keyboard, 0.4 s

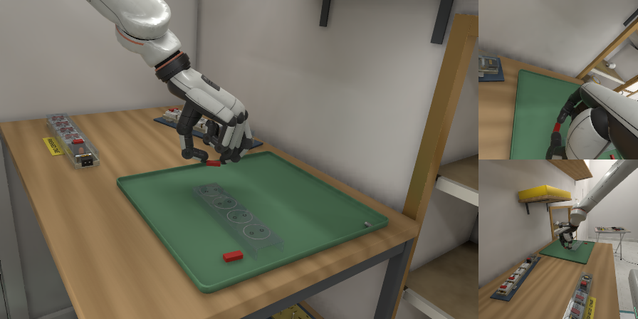R -26 317 730, 0 100 -1, 100 0 -1, 10, tips 25 44 155, 25 87 157, 9 64 89, -14 60 80, -31 60 72. Camera 365, 3 38 92, 100 -8 0

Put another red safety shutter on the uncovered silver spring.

> a6 r1 w28 q4 j1 x10
